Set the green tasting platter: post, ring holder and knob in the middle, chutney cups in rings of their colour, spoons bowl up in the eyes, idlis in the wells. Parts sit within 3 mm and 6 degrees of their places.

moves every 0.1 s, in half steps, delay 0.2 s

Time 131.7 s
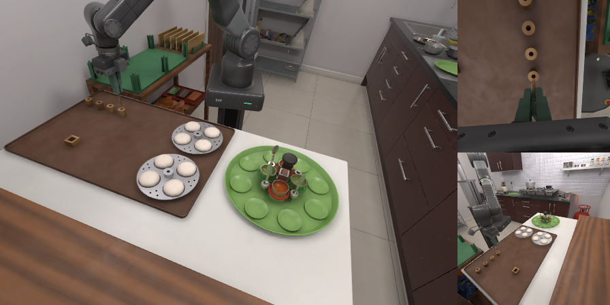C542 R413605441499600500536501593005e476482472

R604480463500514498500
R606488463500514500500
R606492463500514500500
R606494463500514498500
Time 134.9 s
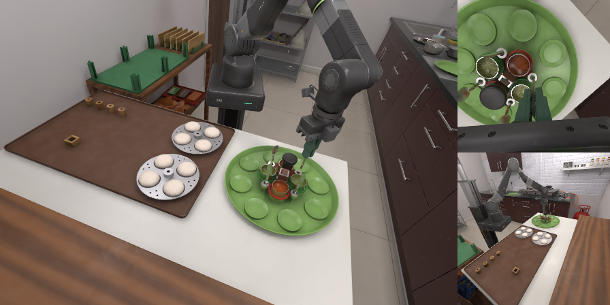C542 R566607375500600500590500543005e550491447

hold
R496498502
R494498503
hold
hold
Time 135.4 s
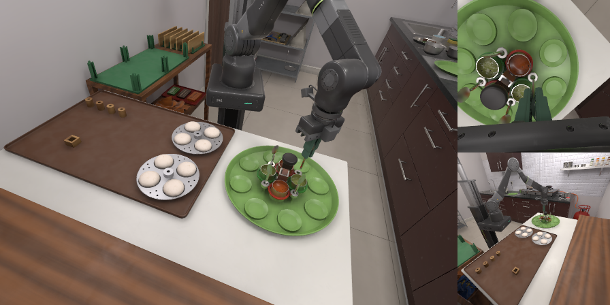C542 R566607375500600500590500543005e549491447

hold
R498510502
R498520502
R498528500
R500530500
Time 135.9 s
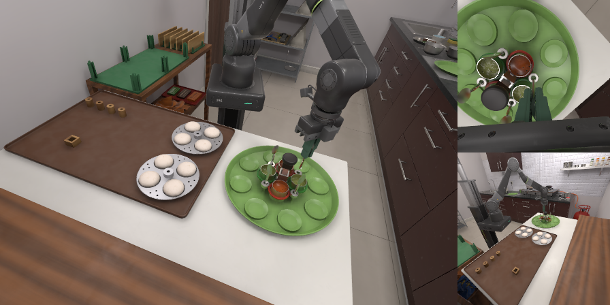C542 R565609376500600500590500543005e550492446

R500534502
R500536502
R500532502
R500522502
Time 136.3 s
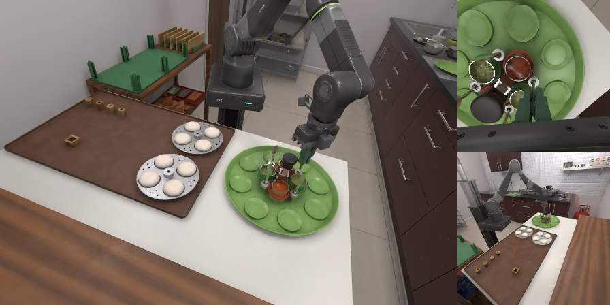C542 R565616375500600500590500543005e551495442

R500510502
hold
hold
R498498502500500500517
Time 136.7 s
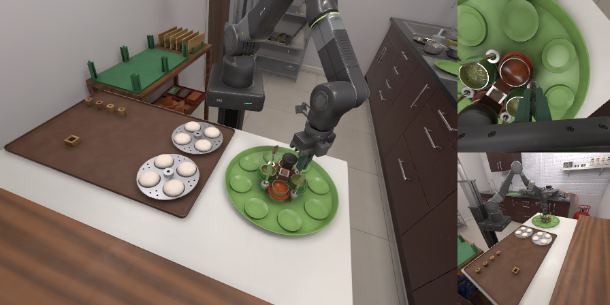C542 R566620375500600500590500543005e552497441

hold
hold
hold
hold
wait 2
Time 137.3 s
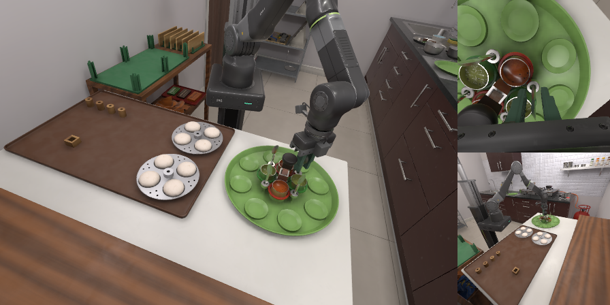C542 R566620375500600500590500543022e552497441

hold
hold
R500472502
R500442502
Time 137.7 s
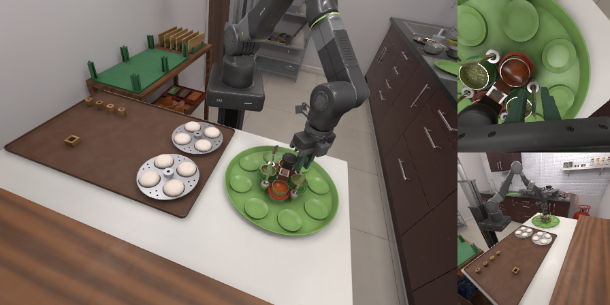C542 R566620375500600500590500543022e552497441

R498416502
R494408503500500500540
R477418510500500500540
R456440518500500500540
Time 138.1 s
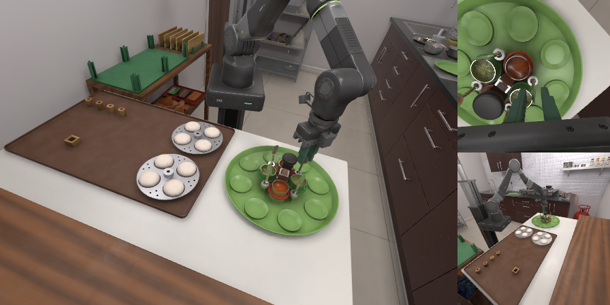C542 R566607375500600500590500543022e549490448

R431468528502500500540
R413492535500500500534
R402514538500500500500
R402528540
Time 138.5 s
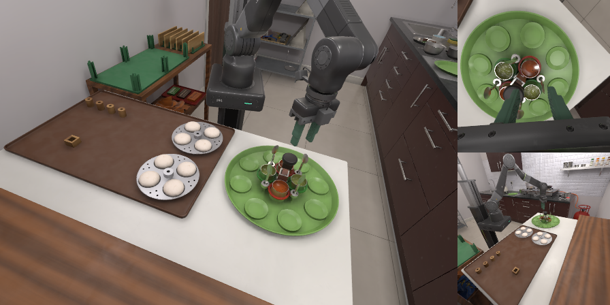C542 R555596380500600500590500543062e540483454

R406536538
R408536538
R408536538
R406538538
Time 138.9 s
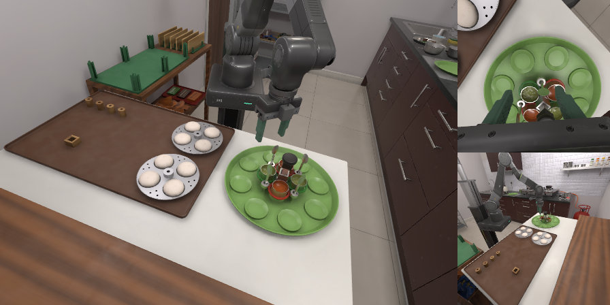C542 R534603387500600500590500544067e532481455

R406538538
R408538538
R408538538500498502500
R410538538
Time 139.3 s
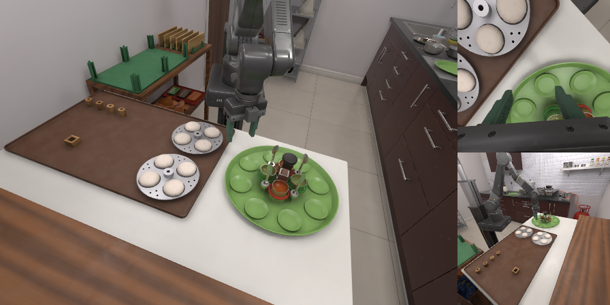C542 R514611395500600500590500544067e523482453

R419534533
R431530528
R450520522
R469512515
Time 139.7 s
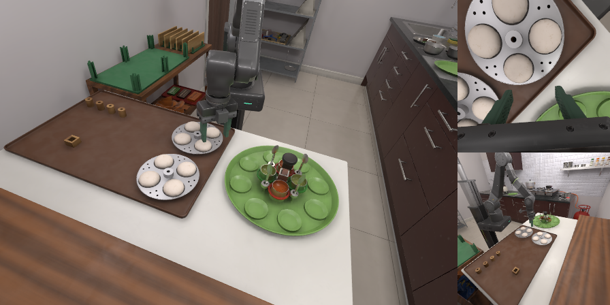C542 R495619402500600500590500544067e514484449

R485504509
hold
hold
hold
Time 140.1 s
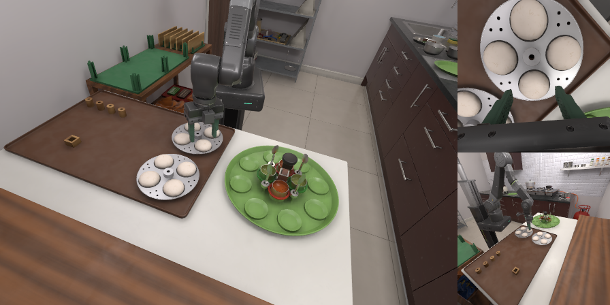C542 R489622404500600500590500544067e511485448

hold
hold
R502500500
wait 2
R502498502
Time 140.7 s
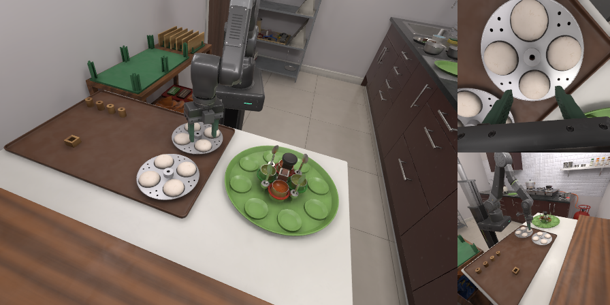C542 R490622404499600500590500544067e512485448

hold
R500502502
R502518502
R502534502
R502536502
R500528502
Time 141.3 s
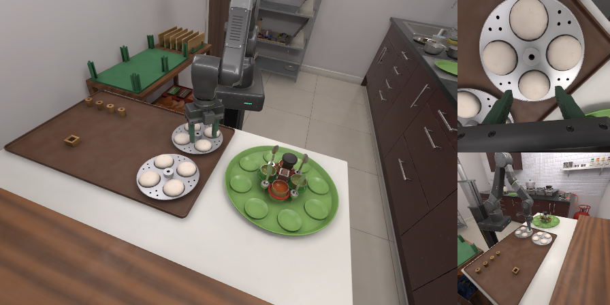C542 R490625404499600500590500544067e512487445

R502518502
R502508502
hold
hold
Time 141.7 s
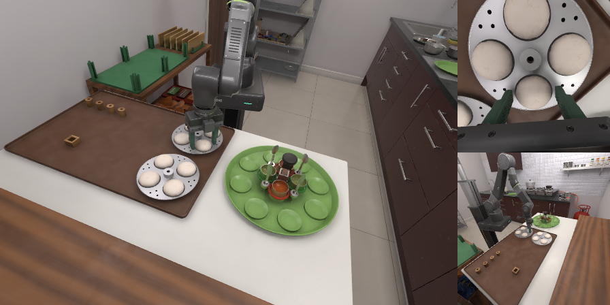C542 R490630404499600500590500544067e511490442

R500498502500500500485
hold
hold
hold
hold
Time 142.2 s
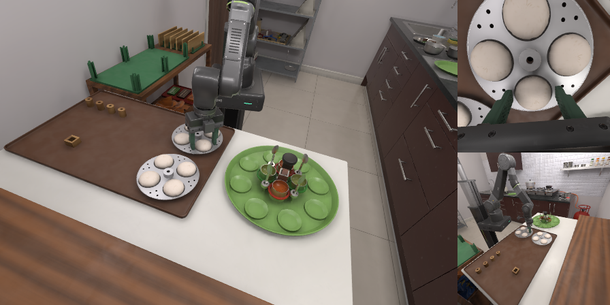C542 R490630404499600500590500544055e511490442

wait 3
R500478502
R502456498
R512444483500498500500
R523444462500496500500
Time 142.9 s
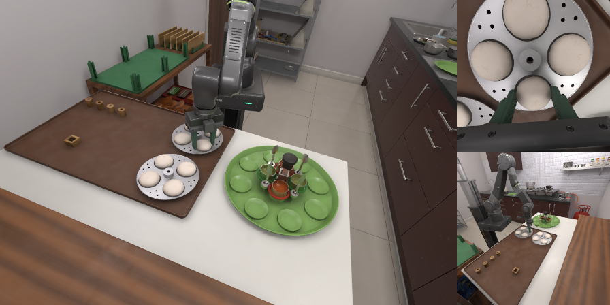C542 R490628404500600500590500544053e512487445

R538456435500494500500
R550470414500494500500
R555486402500494500500
R557494403500494498500
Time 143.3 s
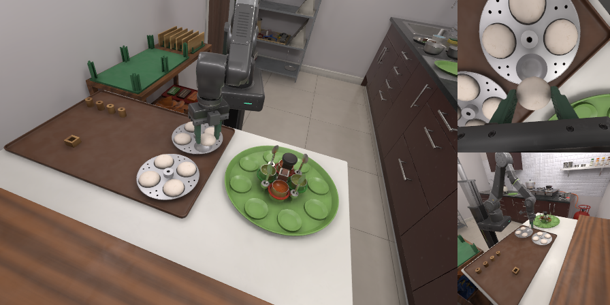C542 R496617394499600500588500547053e517486446

R557500403498494498500
R557502403498492500500
R559506405498492500500
R560506405500494500500
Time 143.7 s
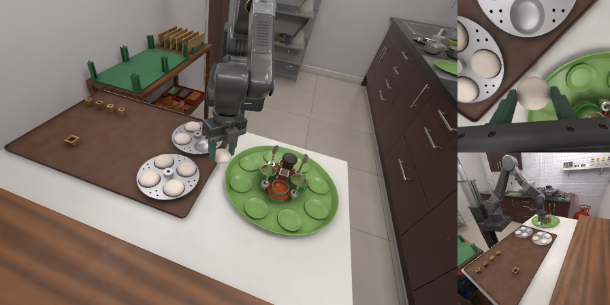C542 R508616372500600500586500551053e523494436

R566508409500494500500
R574508416498494500500
R583508427498494500500
R592508438498494500500
